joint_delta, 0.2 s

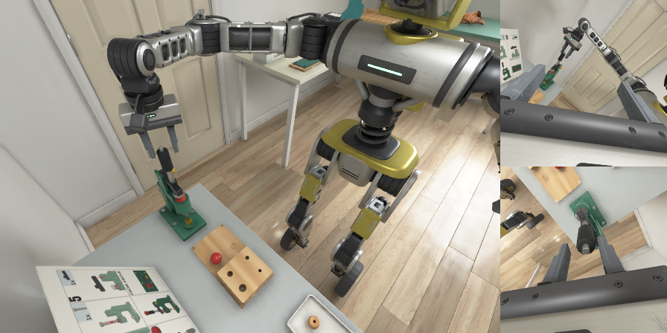R joints 92 46 -81 78 89 -100 145, 521 -290 326, 0 0 -100, 92 -39 0, 42. L joints 31 37 25 118 -61 89 2, 359 226 529, 25 -97 -7, -88 -25 41, 110. Torso joints 461. Camera 684 157 700, -50 -50 -71, -70 71 -1

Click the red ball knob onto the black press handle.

R549492480483529477236500 L507503497498501498504500 T497
